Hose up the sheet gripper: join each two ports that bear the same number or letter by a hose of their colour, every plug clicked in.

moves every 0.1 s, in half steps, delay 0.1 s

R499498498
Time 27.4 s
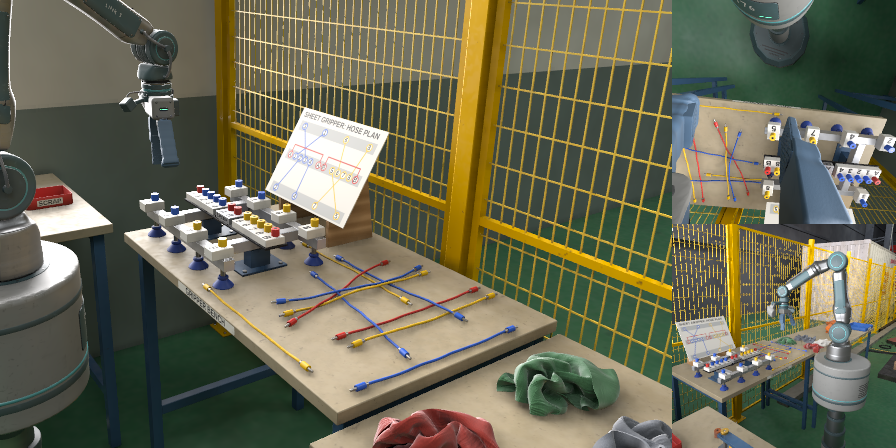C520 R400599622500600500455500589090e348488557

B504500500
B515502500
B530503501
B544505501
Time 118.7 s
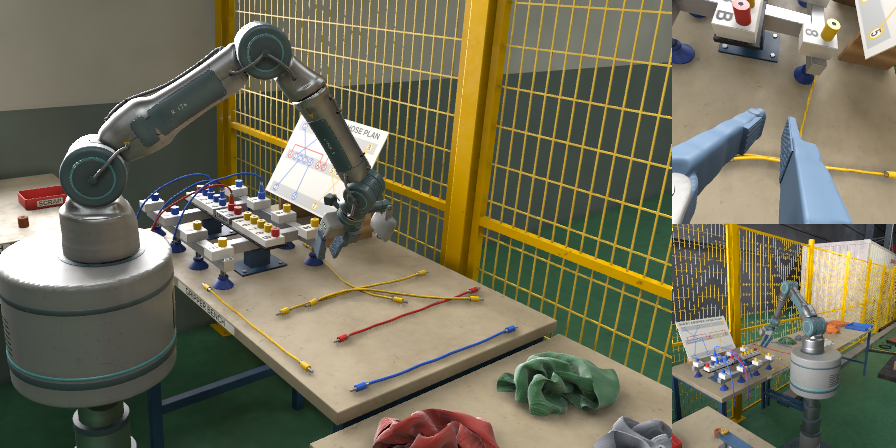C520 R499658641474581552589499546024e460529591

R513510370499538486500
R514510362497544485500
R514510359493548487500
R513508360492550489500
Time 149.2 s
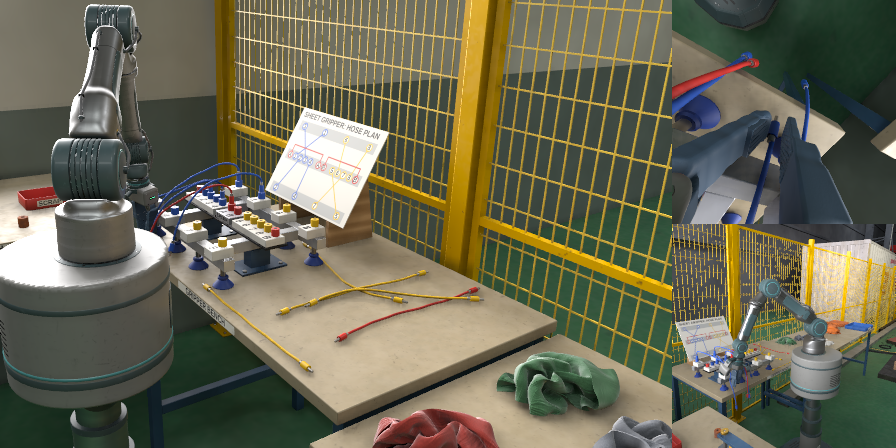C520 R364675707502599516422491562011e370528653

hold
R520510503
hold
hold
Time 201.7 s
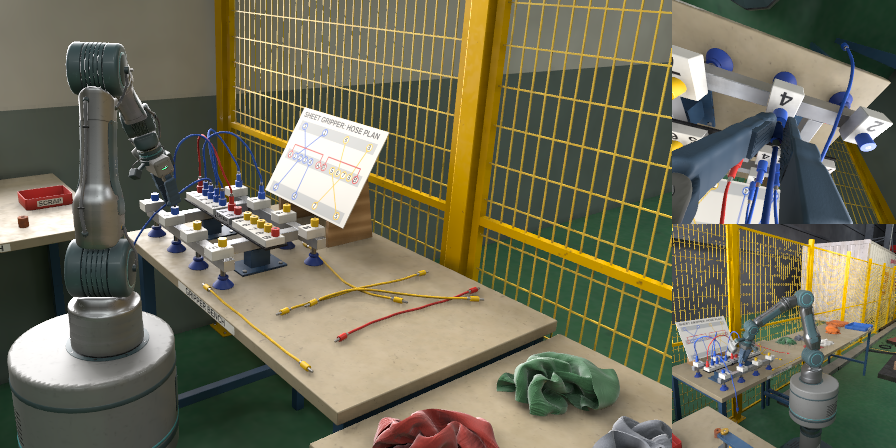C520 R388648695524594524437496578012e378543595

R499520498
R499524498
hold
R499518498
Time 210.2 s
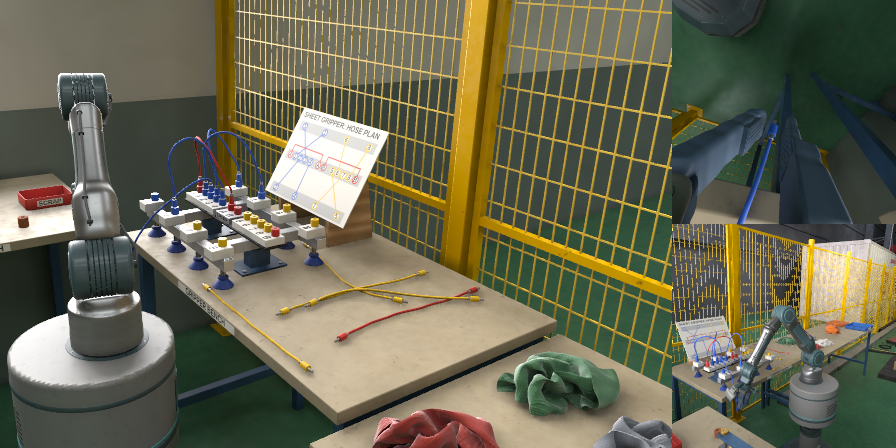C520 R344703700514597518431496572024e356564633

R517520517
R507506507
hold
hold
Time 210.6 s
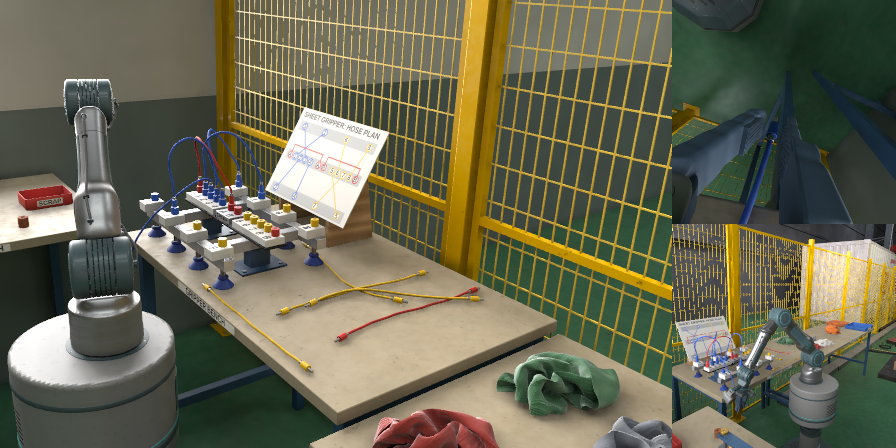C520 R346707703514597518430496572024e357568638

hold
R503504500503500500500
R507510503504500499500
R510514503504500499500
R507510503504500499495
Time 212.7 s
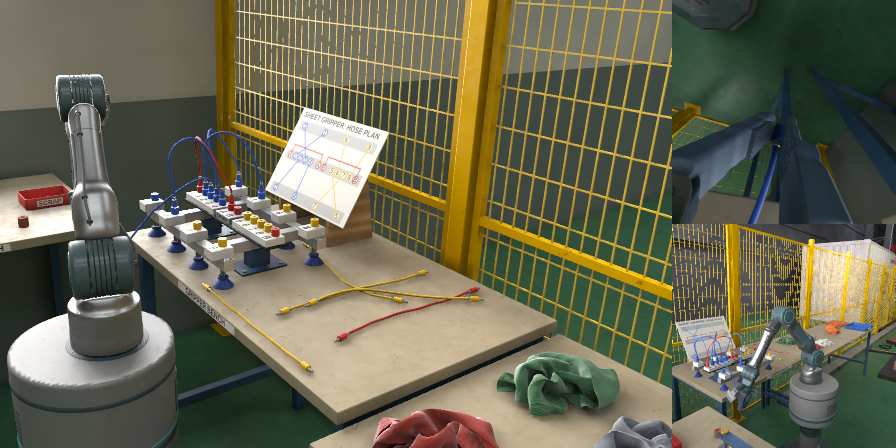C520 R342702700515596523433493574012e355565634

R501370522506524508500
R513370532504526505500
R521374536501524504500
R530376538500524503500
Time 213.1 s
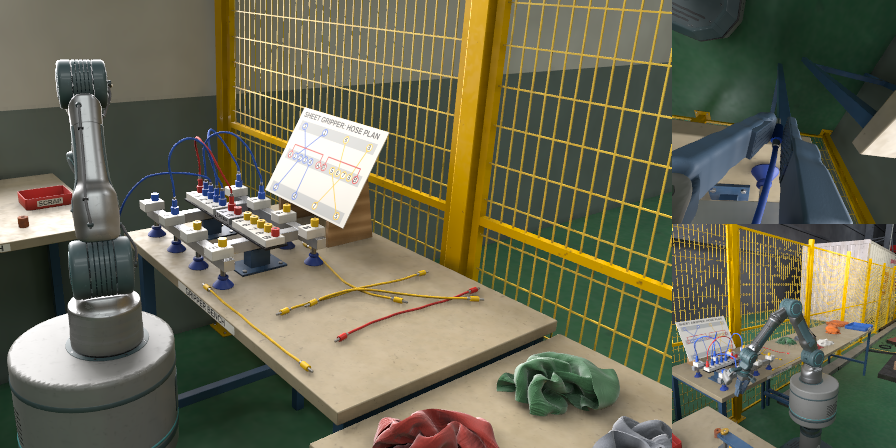C520 R342676705515596524446487583012e360555622

R534376537498524501500
R542378538498524497500
R548384539495524494500
R562394544493524487500
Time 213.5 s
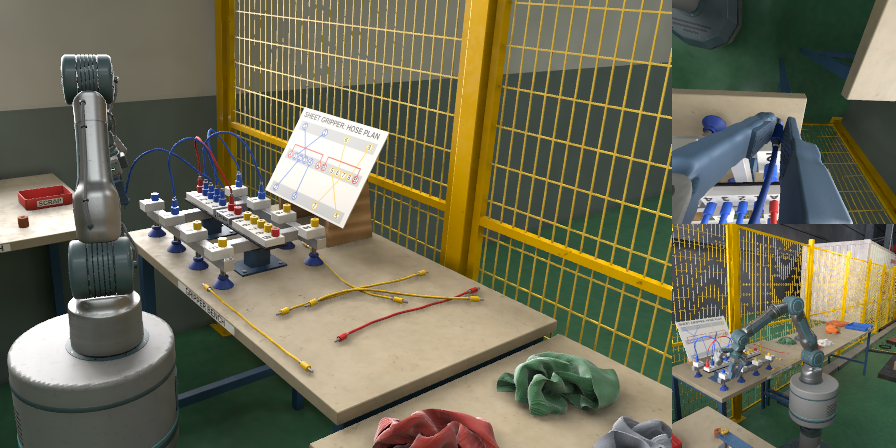C520 R350652713518596520461488591012e365551617

R573412546493524483500
R571454540494520482500
R561494530497514485500
R542522517
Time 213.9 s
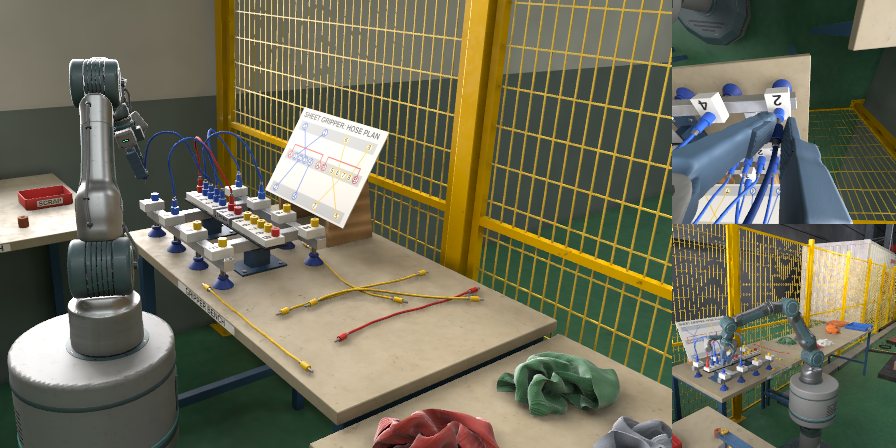C520 R363638722529595512474496596012e367554623

R523528505
R509518499
R500506497
hold
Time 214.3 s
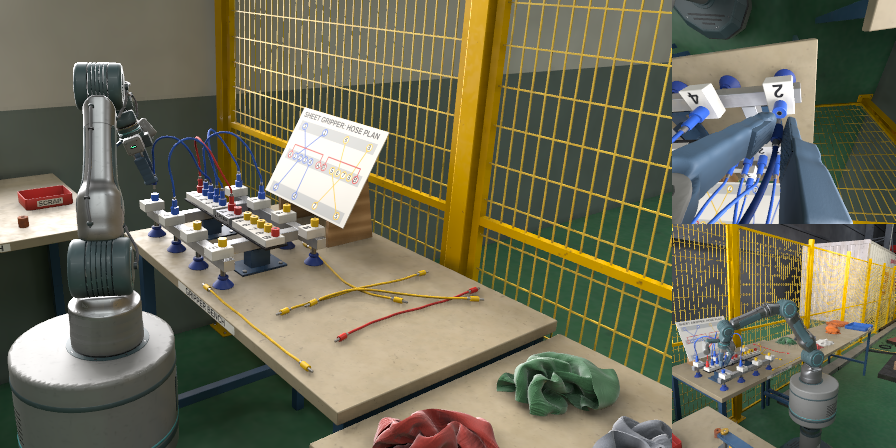C520 R367642724532594511475496597012e368556627

hold
hold
R499504496
R498512494
R498514494
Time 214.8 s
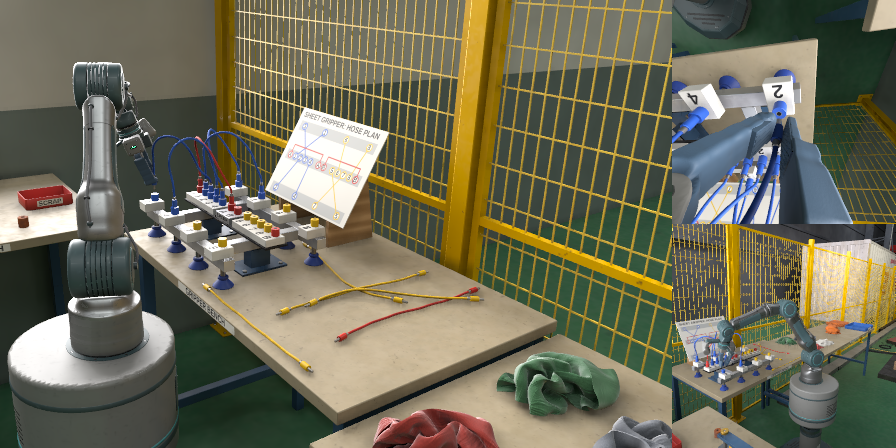C520 R367643724532594511475496597012e368557627

R498510497
R499508498
R499510498
R499508496
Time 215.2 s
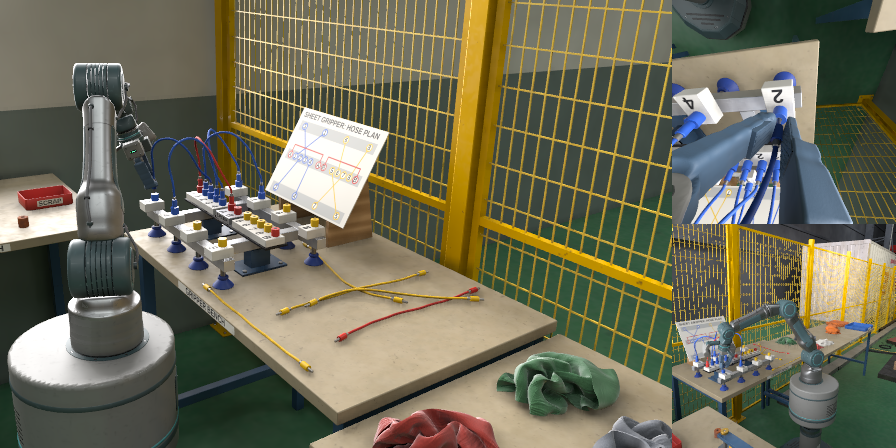C520 R367646724532594511475497597012e367557627

R498508497
R498506497
hold
hold
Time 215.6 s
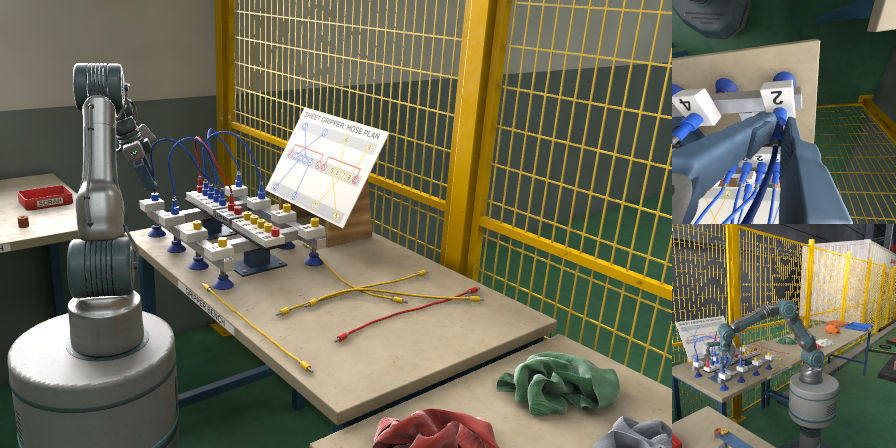C520 R367647724532594512475496597012e367557628

R498510497
R498516497
R499520496
R500522497
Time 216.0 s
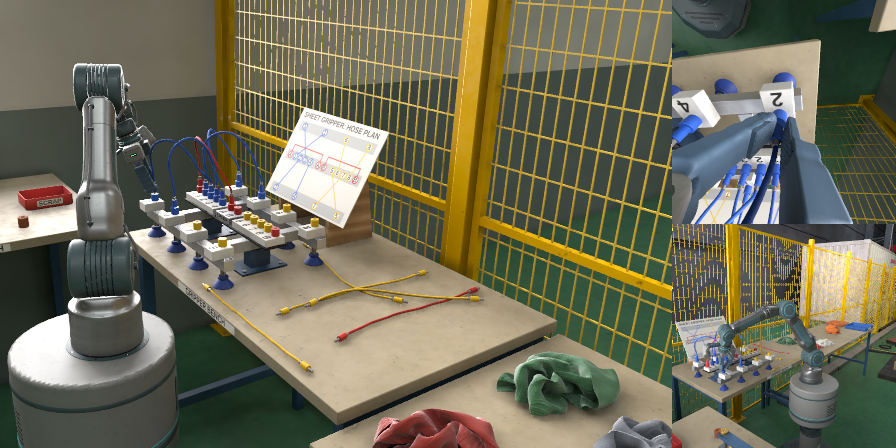C520 R367648724532594512475496597012e367557628

R499526498
R499530498
hold
R499526498
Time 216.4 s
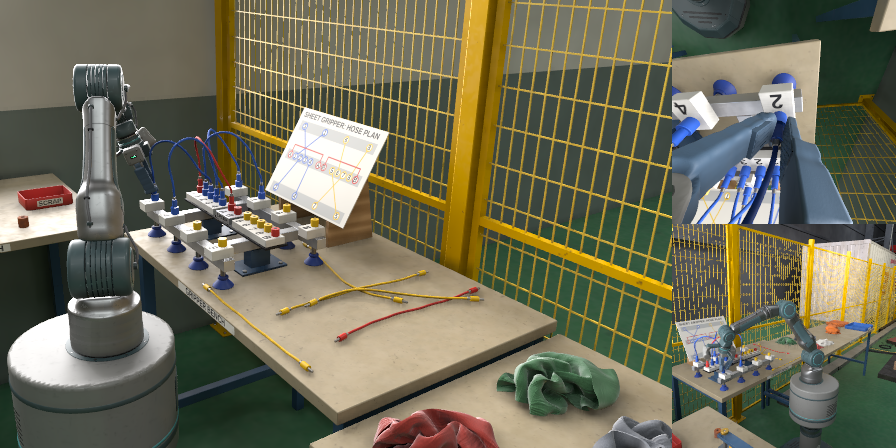C520 R367649723532594512475496597012e367558629

hold
R499524498
R499516498
R499506498
R499500498
R499496498
R499494498
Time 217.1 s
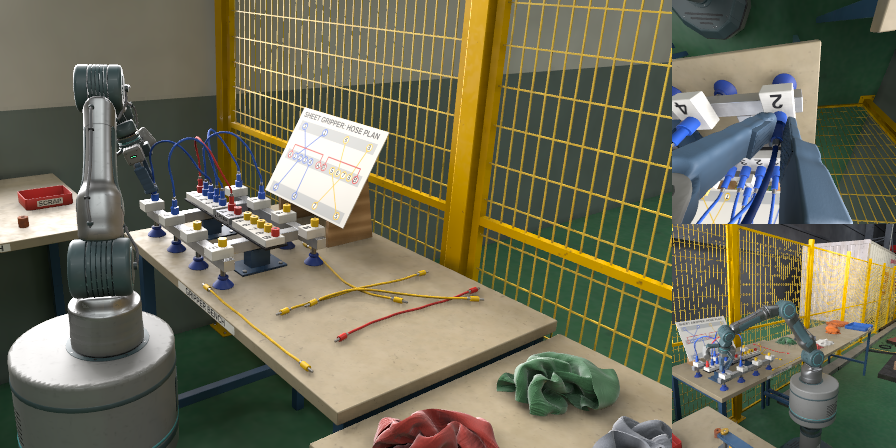C520 R367649723532594511475497597012e367558629

hold
hold
R499494498503500500510
R499494498503500500508
hold
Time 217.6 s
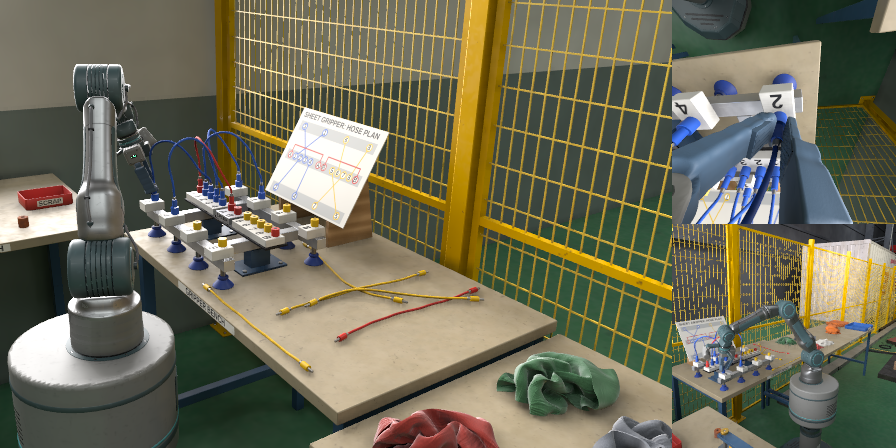C520 R367649723531594511475497597012e367557628

hold
hold
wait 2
R498494501
R490484500500500500504
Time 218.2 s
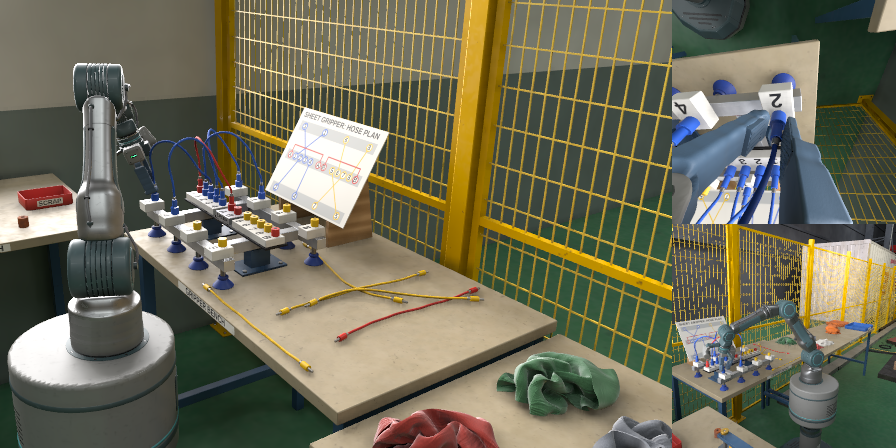C520 R367649724531594512475496597020e367557628

R478470496
R456452487
R434438481499504506500
R446448482
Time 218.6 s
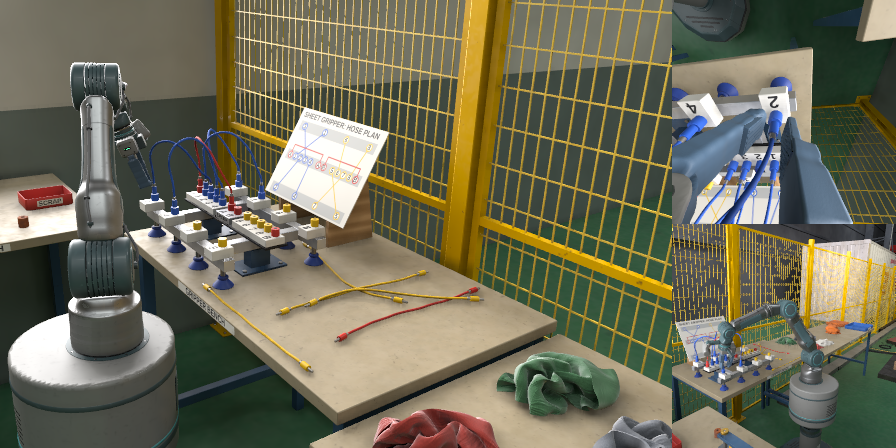C520 R361642723531594512475496597024e366557627

R489478495500500500500
R520504503501496494500
hold
hold
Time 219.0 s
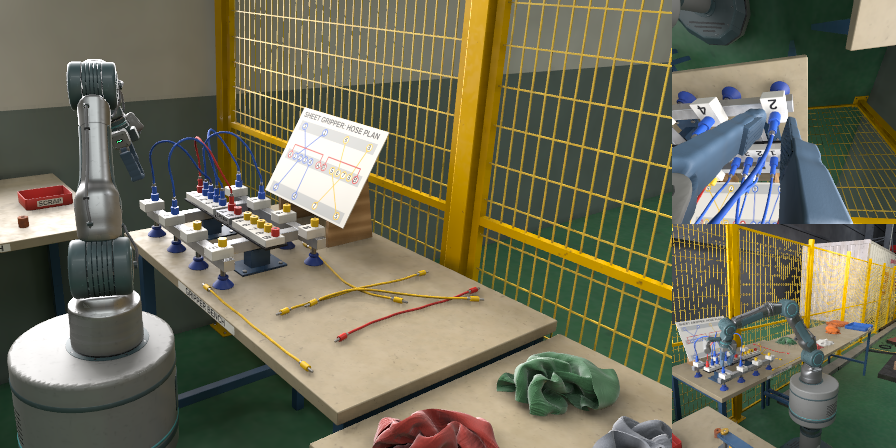C520 R359639722531594512475496597024e365556625

hold
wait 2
R500494497
R500488497e499496506
R500476497e497484507
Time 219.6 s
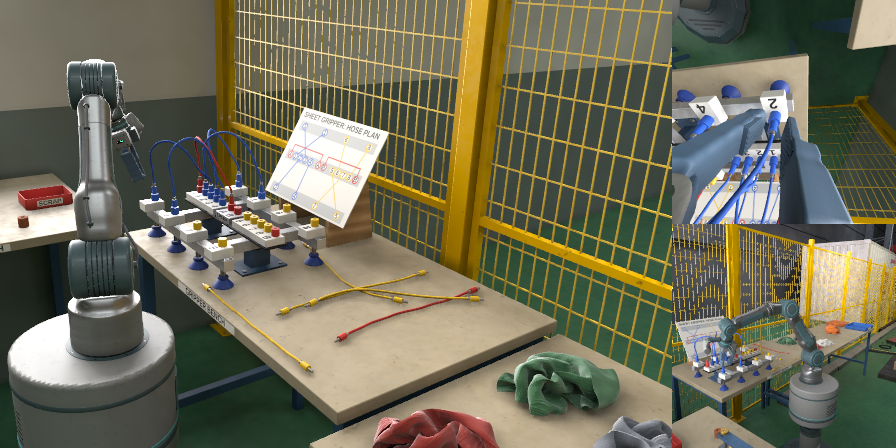C520 R359639722531594512475496597024e365556625

R499464498e497470507
R498454497e497462507
R499446496e498458504
R499444496e498458504
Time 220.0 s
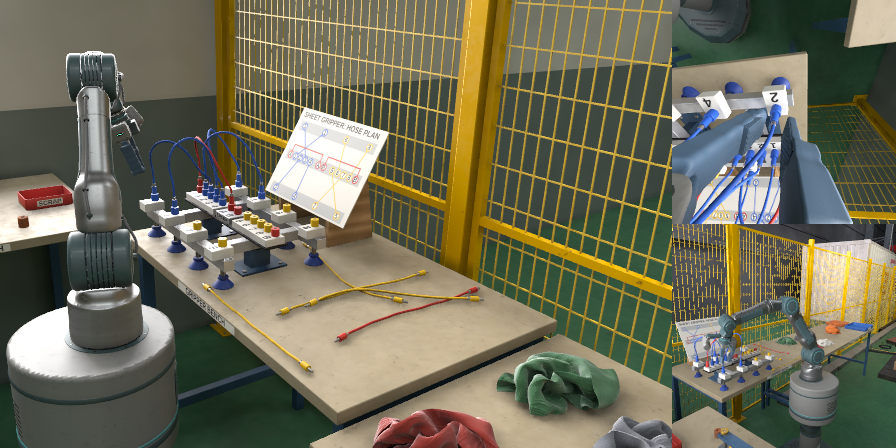C520 R359633722531594512475496597024e365550625

R500448497e499460506
R499456498e497462507
R499458498e497462507
R498454497e497460507
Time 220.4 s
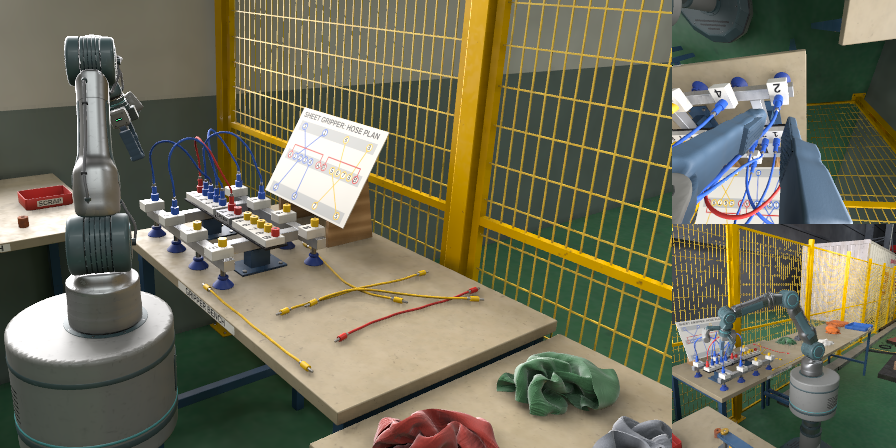C520 R359623722531594512475496597024e365542625

R499454496e499460506
R499456496e499460506
R500456497e497460507
R499452498e497460507
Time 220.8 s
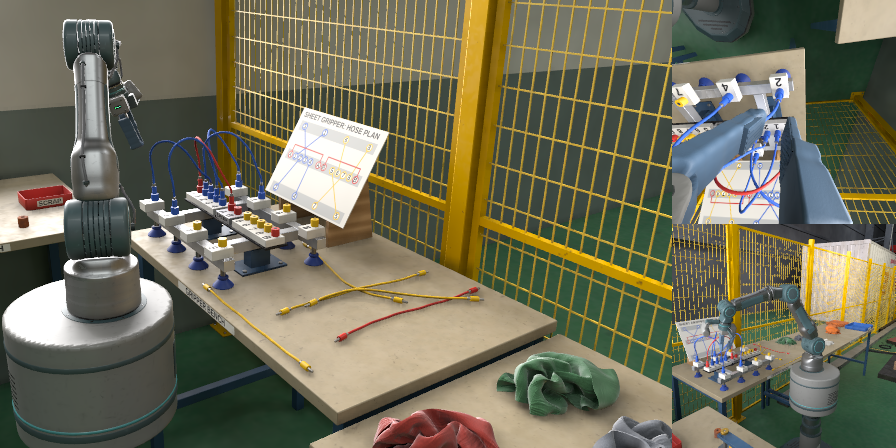C520 R359615722531594512475496597024e365533625

R499452496e497460507
R499456496e497460507
R499454496e497460507
R499456498e497462507
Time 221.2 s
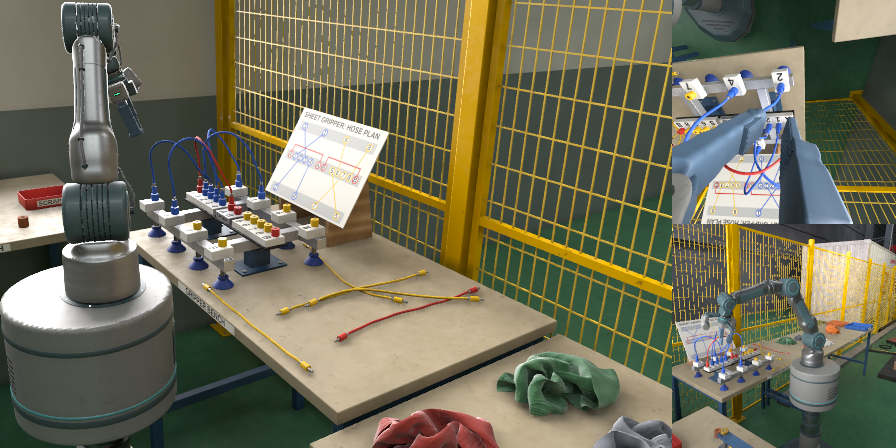C520 R359606722531594512475496597024e365524625

R498456497e497462507
R499456496e497462507
R499454496e499462506
R500458497e497462507
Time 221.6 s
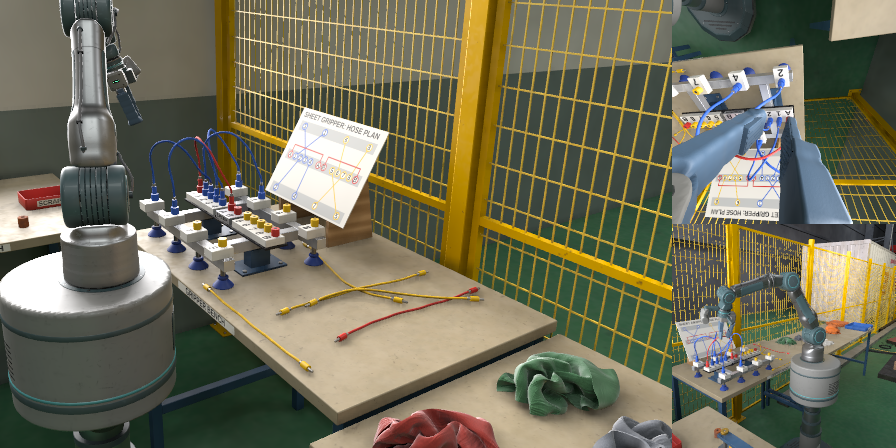C520 R359597722531594512475496597024e365516625

R499458498e497462507
R498460497e497462507
R499466496e497462507
R499478496e497474507
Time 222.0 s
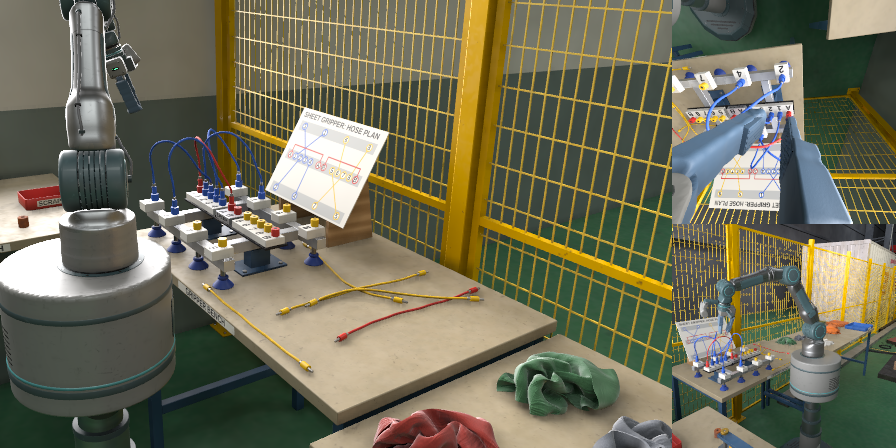C520 R359589723531594512475496597024e365507625

hold
hold
hold
hold
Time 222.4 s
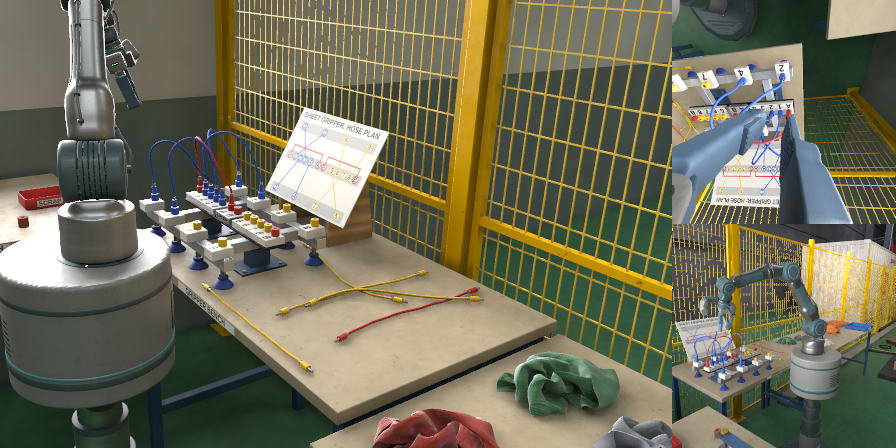C520 R359586722531594512475496597024e365504625

hold
hold
B501496500
B503486500
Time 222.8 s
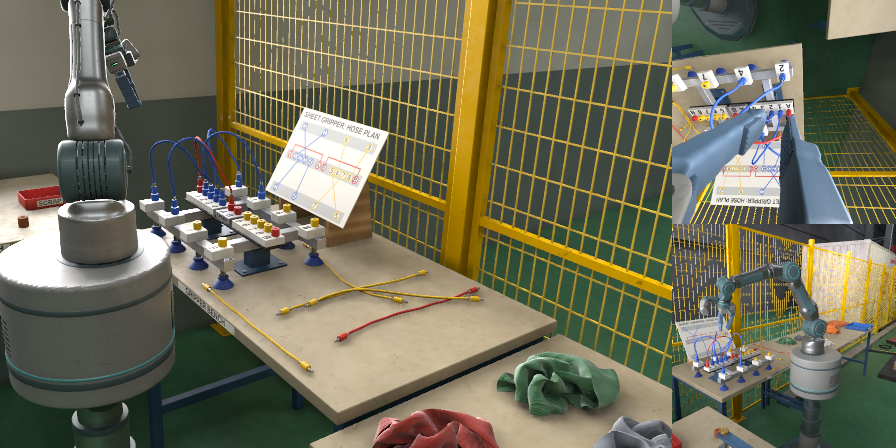C520 R359586722531594512475496597024e365504625

B505472500
R503492490500500500500 B507459500
B509449499
B510441499
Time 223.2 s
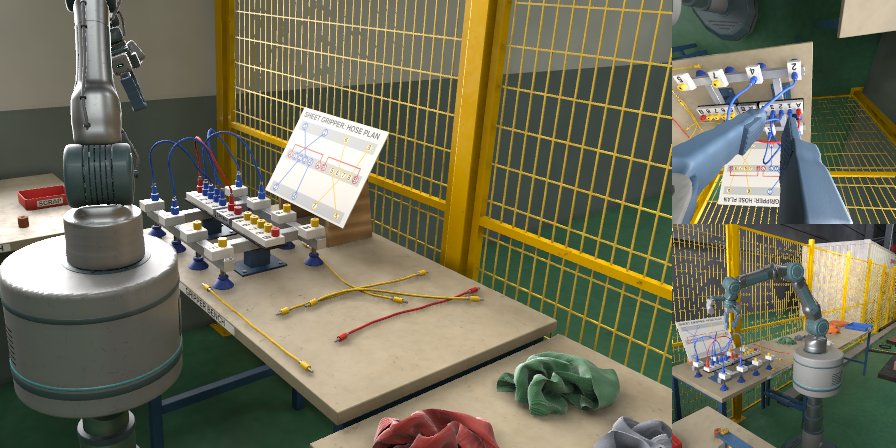C520 R365586715532594512475496597024e371503617

R500500500 B511435499
R499500498 B512433500
B512434500
B511437499
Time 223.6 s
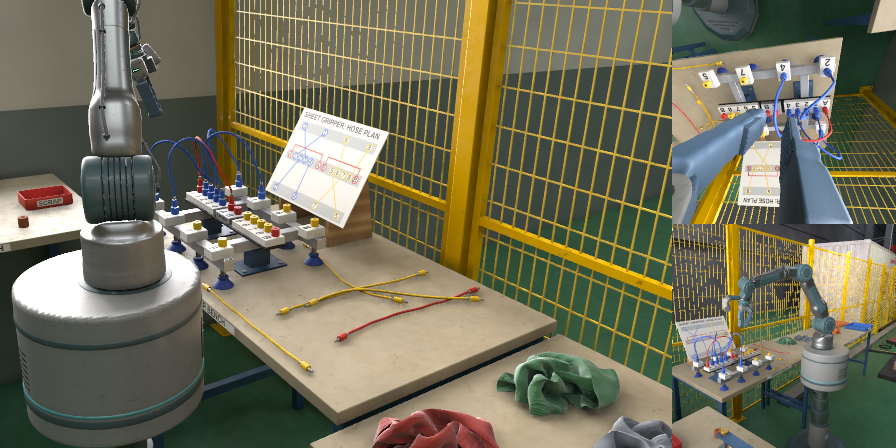C520 R382586691532594512475496597024e386504597

B510444499
B509453499
B506465500
B504478500
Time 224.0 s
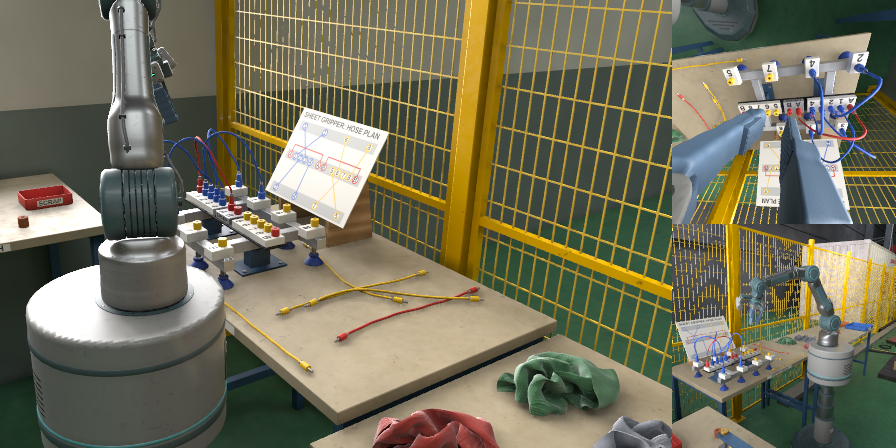C520 R396586674531594512476496597024e400504579

hold
hold
hold
hold
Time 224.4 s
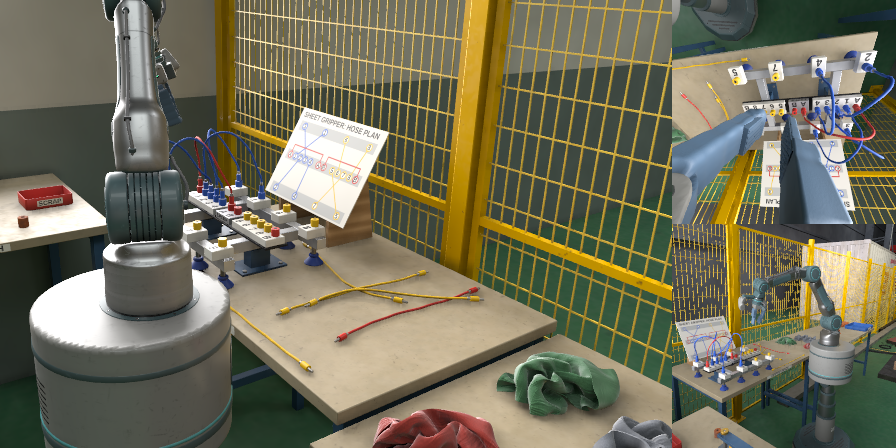C520 R398586671532594512475496597024e403504575

hold
R520508480494498502500
R541526468485498506500
R568542451474496509500
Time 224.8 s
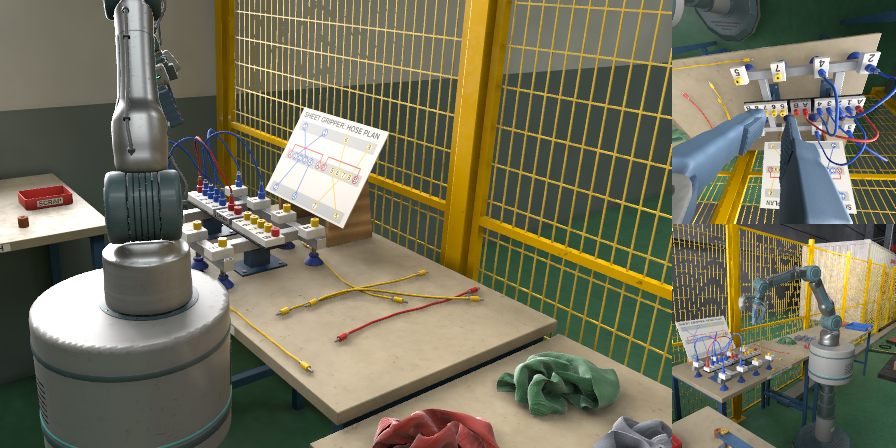C520 R400588670531595509475499597024e404504574

R584550439469494512500
R595556430469494515500
R598556424468496518500
R598556424470496519500
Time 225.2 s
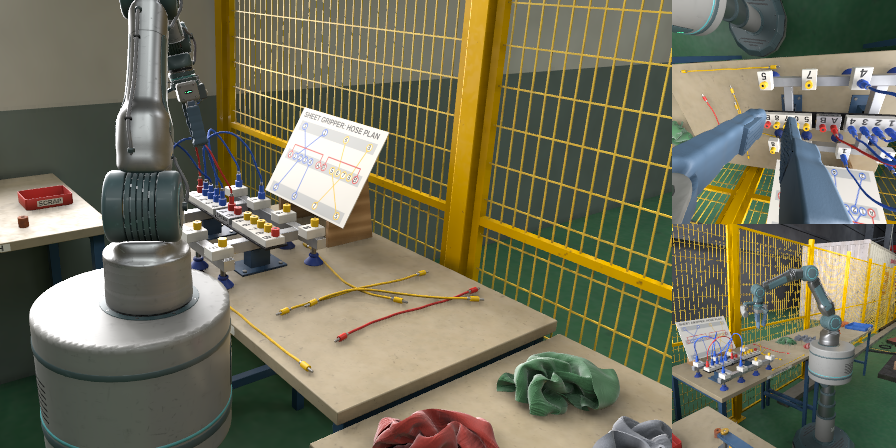C520 R418599658522597491470516594024e412503575

R597558426471494518500
R597558426474494519500
R597556426476494522500
R598554424478496524500
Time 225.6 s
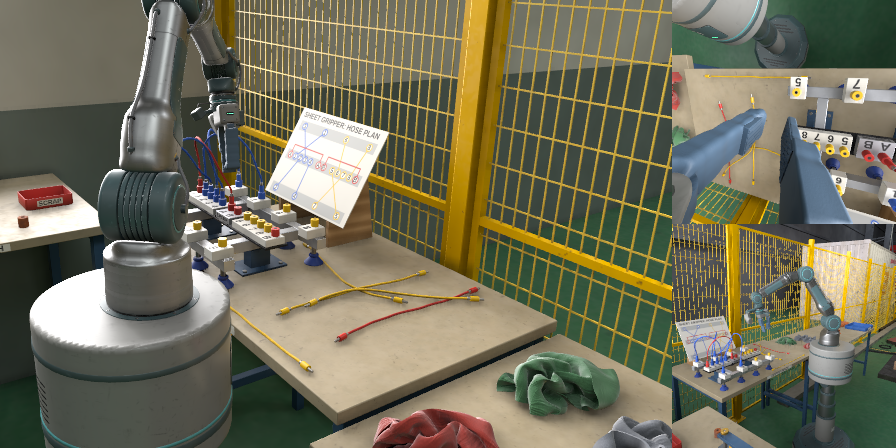C520 R438611644510596472464530588024e422504577

R598556427480496524500
R598556427483494524500
R598556427486494525500
R597554426489494525500
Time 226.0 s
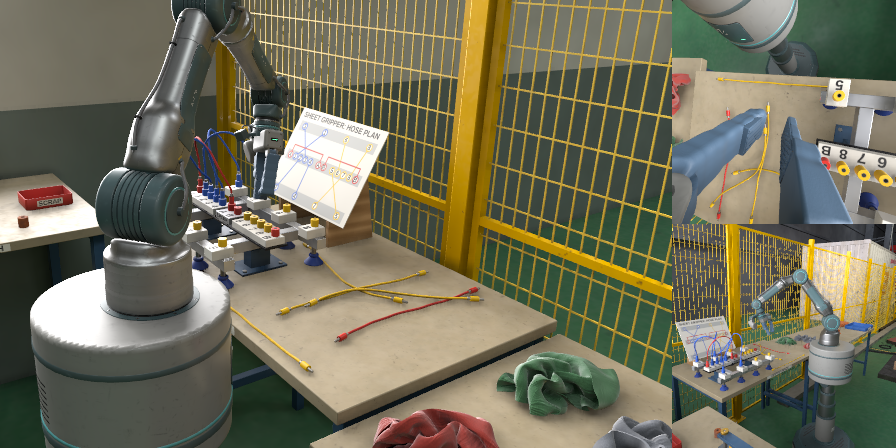C520 R456621632496592461456534583024e436509580

R598554427491494526500
R596554428496492525500
R597556430498492524500
R596556428500492524500
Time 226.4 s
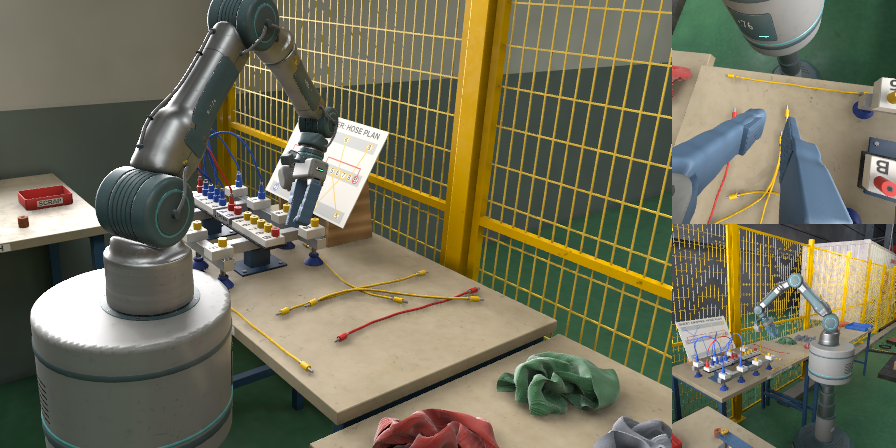C520 R476633618481587455446529579024e453516582

R597558430502492523500
R597558430505492524500
R597558430508492521500
R596556431511492519500
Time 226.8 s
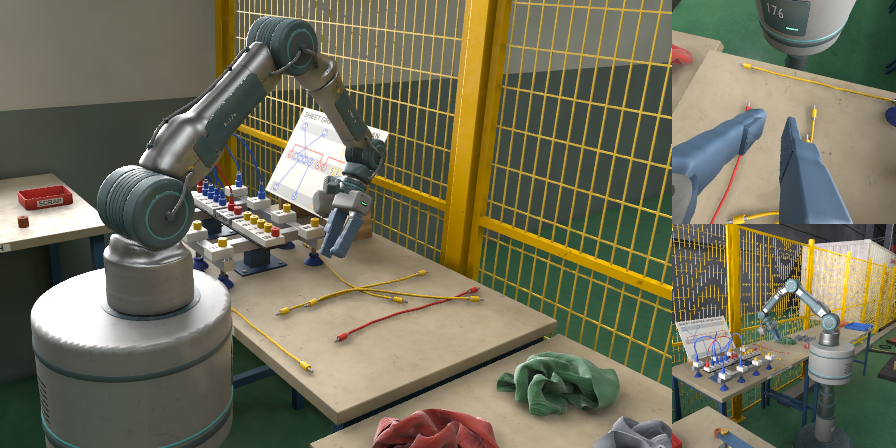C520 R496645604468583454438518576024e471526581

R591554435513490518500
R578546444512492513500
R561536458510494510500
R532518477505496504500
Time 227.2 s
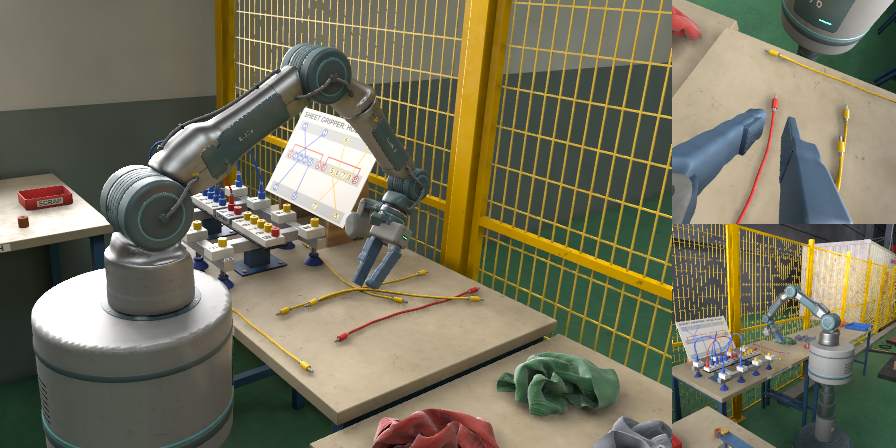C520 R516657591458581459432502573024e487537575

hold
hold
R498496501
hold
